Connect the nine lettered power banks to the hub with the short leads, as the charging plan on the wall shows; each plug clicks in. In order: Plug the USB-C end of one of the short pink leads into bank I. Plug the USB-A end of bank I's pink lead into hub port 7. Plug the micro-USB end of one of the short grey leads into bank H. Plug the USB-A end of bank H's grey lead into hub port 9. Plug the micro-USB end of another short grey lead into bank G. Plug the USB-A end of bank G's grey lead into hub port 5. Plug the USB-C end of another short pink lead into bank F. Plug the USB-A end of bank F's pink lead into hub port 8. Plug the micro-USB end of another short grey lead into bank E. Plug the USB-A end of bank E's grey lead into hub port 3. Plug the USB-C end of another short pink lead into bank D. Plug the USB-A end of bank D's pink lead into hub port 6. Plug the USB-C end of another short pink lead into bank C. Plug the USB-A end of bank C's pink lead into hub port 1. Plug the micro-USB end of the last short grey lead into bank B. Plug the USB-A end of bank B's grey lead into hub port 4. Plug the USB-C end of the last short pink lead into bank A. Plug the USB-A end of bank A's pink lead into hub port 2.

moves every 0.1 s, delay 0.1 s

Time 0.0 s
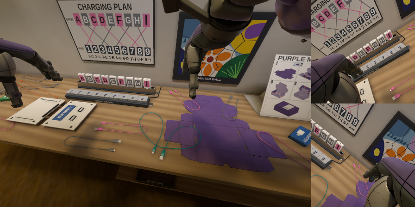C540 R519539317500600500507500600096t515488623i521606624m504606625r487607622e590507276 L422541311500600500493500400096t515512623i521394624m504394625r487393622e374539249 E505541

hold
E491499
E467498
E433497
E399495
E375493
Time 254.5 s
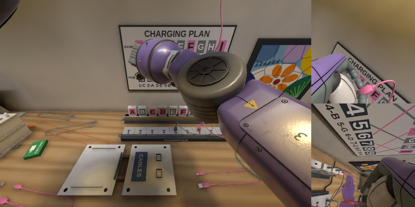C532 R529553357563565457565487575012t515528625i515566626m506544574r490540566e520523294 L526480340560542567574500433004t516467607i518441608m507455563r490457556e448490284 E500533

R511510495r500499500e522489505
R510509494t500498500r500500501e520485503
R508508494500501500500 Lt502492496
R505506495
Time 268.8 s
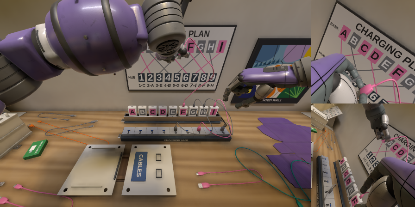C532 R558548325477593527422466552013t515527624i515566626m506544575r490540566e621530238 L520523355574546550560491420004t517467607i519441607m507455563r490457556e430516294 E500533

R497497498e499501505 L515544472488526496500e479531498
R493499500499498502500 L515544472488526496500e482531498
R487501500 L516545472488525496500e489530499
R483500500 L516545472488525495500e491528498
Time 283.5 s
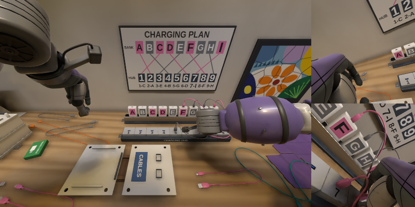C532 R561598345545589510521479595010t515529624i516564625m506543574r490540568e595532282 L447550316500600500539500408015t517474606i518432607m506457574r490460566e388515264 E500533

R495492501495494493500t500498500
R495490502493492489500t499503500i500499500m500500499r501500500
R495489502492490487500t499505500i500499500r501500498
R496492501493491489500i500497499m500500497r500500497
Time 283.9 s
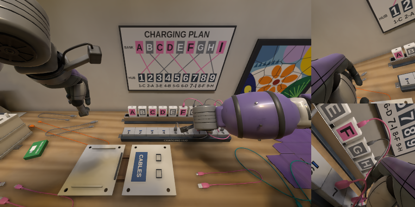C532 R559594345554584508510484598016t516524625i515567625m506544576r490540569e593529283 L447550316500600500539500408015t517474606i518432607m506457574r490460566e388515264 E500533

R498494500495494492500t500503499m500499497r500500497
Rr500500497
R500499501499499499500i500499500m500500498r500500497
hold
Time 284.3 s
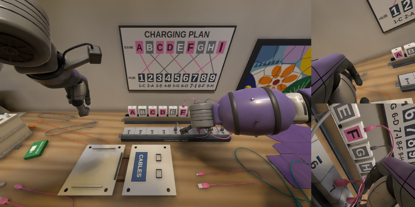C532 R559592345562578507502490599011t516528624i515564624m506543573r490540566e591527284 L447550316500600500539500408015t517474606i518432607m506457574r490460566e388515264 E500533

Rm500500499
R499499500t499502500i500498500r500500499 L499501501t501498500i500502500
R498491499t500505499i501495499m500500497r500501498e499492499 L492503507t500498499m500499499
R497480499r500500497e499486498 L482506514t500498500m500499500
R496463500t500503500i500498500m500500497r500500497e501480495 L469511524t500498499i500502499
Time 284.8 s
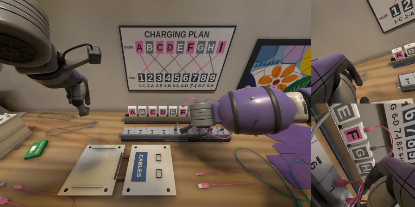C532 R558591345562579507501490599008t515530624i516562625m506544571r490540563e590526284 L446550317500600500539500408013t517473606i518434607m506457574r490460566e387515264 E500533

R497448500t500496501i499506501m500500502r500499504e504476491 L458515533t500500501i500500501
R500440500m500501503e504474489 L452517537
R504442499500501500500t499494501i499507501e505474487 L451517538i500500501
R515451496500503500500m500500502 L452517538
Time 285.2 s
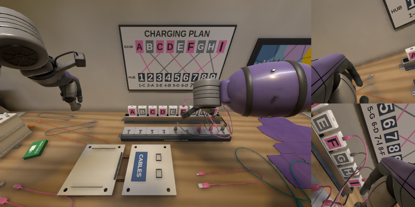C532 R557571345561579507501490599009t515530624i516564625m506544571r490540565e592516281 L431555329501600499539499408012t517472606i518434608m506456574r490460566e383521259 E500533

R529462492500506500500t500498500 L453517537
R545475487500509500500m500500501 L463514530
R554484485500511501500m500500501e529501470 L475509520
R559488483500512501500 L487504511
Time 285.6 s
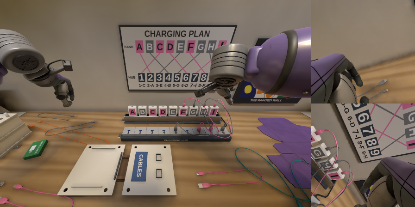C532 R568555342562579503508489599014t515526624i515567625m506544573r490540566e598511273 L413562343501600499539499408012t517472607i518434608m506456574r490460566e381526258 E500533

R557489484500511500500m500499501e527513471 L495501504
R545491487500509500500e520514478 L500500500501500501500
R531494491500506500500
R515496495 L500500500
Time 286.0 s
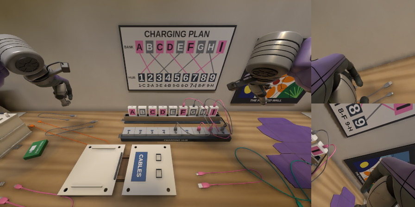C532 R590551335560580494523489597014t515526624i515567625m506544574r490540566e609515261 L409563346500600500539500408012t517472607i518434608m506456574r490460566e381527258 E500533

R505499499
hold
hold
R500500500500501500500
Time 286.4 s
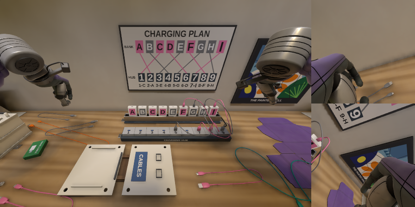C532 R594549334560580493526489596014t515526624i515567625m506543574r490540566e611516259 L409563346500600500539500408012t517472607i518434608m506456574r490460566e381526258 E500533

B500505500
B500513500
B499522500
B499527500
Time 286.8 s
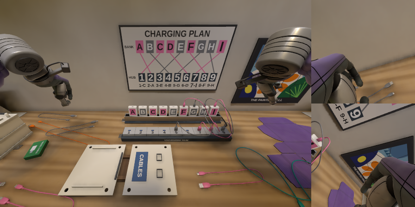C532 R594550334560580492527490596014t515526624i515567625m506543574r490540566e610516259 L409562346499600500539500408012t517472607i518434608m506456574r490460566e380526258 E500533

B499527500
B499523500
B500515500
hold
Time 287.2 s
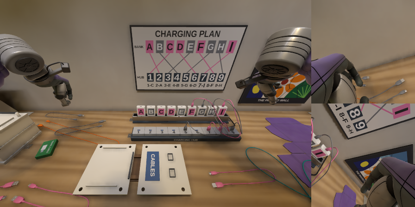C532 R594549334560580492526489596014t515526624i515567625m506543574r490540566e610516259 L409563346500600500539500408012t517472607i518434608m506456574r490460566e380527258 E500533

hold
hold
hold
hold
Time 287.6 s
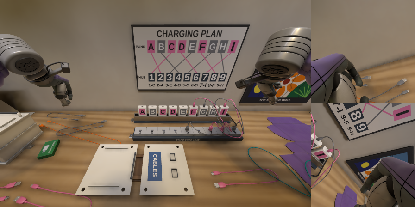C532 R594550334560580492526489596014t515526624i515567625m506543574r490540566e610516259 L409562346500600500539500408012t517472607i518434608m506456574r490460566e381526258 E500533

hold
hold
L501507506499500502500
L500517513498500504500
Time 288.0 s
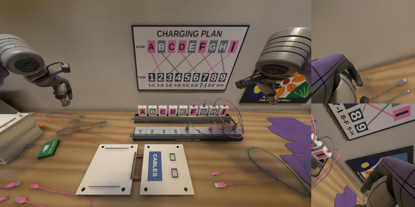C532 R594549334560580492526489596014t515526624i515567625m506543574r490540566e611516259 L409563346500600500539500408012t517472607i518434608m506456574r490460566e381526258 E500533

L501530522497500507500
L501537529496500510500
L502542533496500511500
L502544534496500512500e529511535
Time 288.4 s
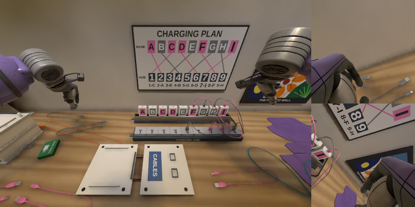C532 R594549334560580492526489596014t515526624i515567625m506543574r490540566e611516259 L409573353491599496539499408012t517472607i518434608m506456574r490460566e386529266 E500533

L502544530496500512500e531510533
L502542524496500511500
L502538514497500510500
L501535506497500509500
